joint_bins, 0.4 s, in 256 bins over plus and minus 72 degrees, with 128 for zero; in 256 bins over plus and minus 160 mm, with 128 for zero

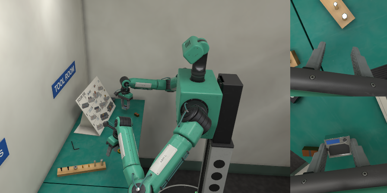R joints 19 56 -18 105 -121 102 -38, 509 -457 77, 0 -1 -100, 87 -50 1, 44. L joints 46 44 -54 130 -131 100 36, 490 177 154, 33 -5 -94, -50 -85 -13, 49. Torso joints 674. Base. Camera 247 1253 1071, 6 -88 -46, -100 -8 3

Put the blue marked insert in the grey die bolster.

142 126 105 141 131 128 197 78 128 128 128 128 128 128 128 113 129 128 128 128
